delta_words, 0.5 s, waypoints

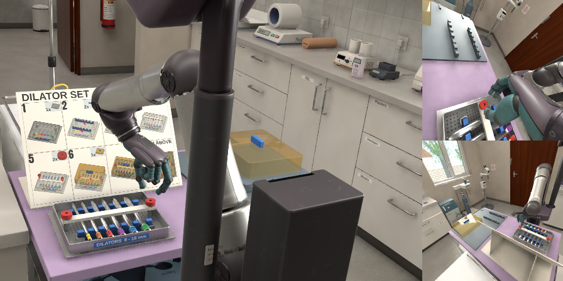R -99 585 1158, 0 100 1, 95 0 -31, 32, tips 15 24 124, 23 71 125, 6 71 125, -10 40 66, -21 39 59. Base. Camera 679, 3 36 93, 100 -8 0

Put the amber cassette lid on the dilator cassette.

R right 28 up 62 away 79 ccw 11 close 13t500505499i500496500m500496500r500500498l500500499
